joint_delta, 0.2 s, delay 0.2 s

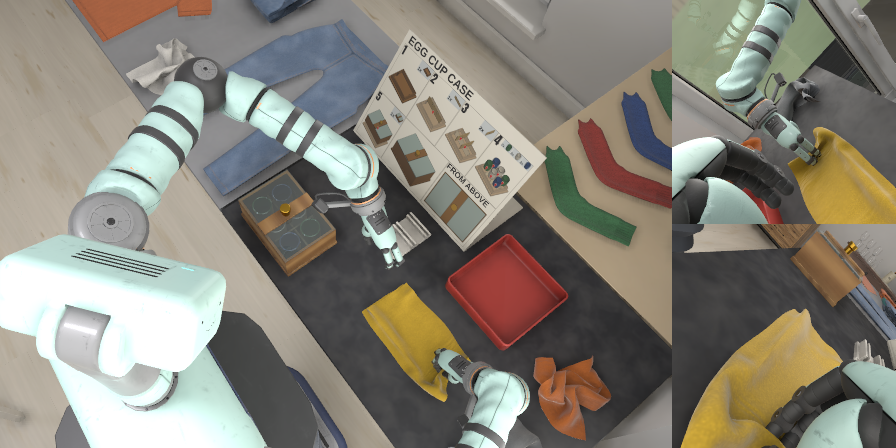R joints 29 28 -30 71 99 -84 -53, 441 -155 13, 0 3 -100, -3 100 3, 2, tips 13 33 103, 18 47 104, 4 49 104. L joints 75 56 -85 102 118 -44 -27, 435 82 201, 0 -4 -100, -6 100 -4, 50, tips 13 -9 105, 18 -71 105, 3 -71 105. Torso joints 320. Base. Camera 122 -228 1228, 24 36 -90, 82 -57 0

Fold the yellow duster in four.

R499501499503501499502498t501513495i499490496m500496498 L500500500500501499500501t500500500i500500500
